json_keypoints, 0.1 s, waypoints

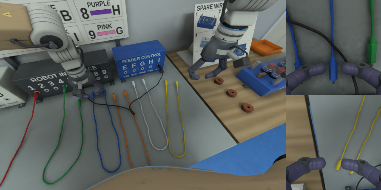R 349 -273 135, 0 0 -100, 0 100 0, 22, tips 0 -20 130, 0 19 130. L 443 163 4, 0 0 -100, -13 99 0, 22, tips 0 19 129, 0 -19 131. Base. Camera 109 -14 415, 59 -11 -80, -18 -98 0
{"right": {"points": [348.7, -272.3, 254.7, 349.0, -293.8, 134.8, 348.8, -251.7, 134.7], "thumb": [0.0, -19.6, 130.1], "index": [0.0, 19.1, 130.4]}, "left": {"points": [443.3, 163.1, 124.1, 440.3, 184.2, 4.2, 445.9, 142.7, 4.0], "thumb": [0.0, 19.4, 129.4], "index": [0.0, -19.1, 130.7]}, "base": [0.0, 0.0, 0.000]}

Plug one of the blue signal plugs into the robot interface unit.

{"right": {"points": [347.1, -273.2, 253.9, 348.1, -294.7, 134.0, 347.9, -252.3, 133.9], "thumb": [0.0, -19.5, 129.6], "index": [0.0, 20.2, 130.7]}, "left": {"points": [442.7, 163.8, 119.4, 440.0, 184.7, -0.6, 445.7, 142.9, -0.6], "thumb": [0.0, 19.8, 130.0], "index": [0.0, -19.0, 130.7]}, "base": [0.3, 0.2, 0.000]}
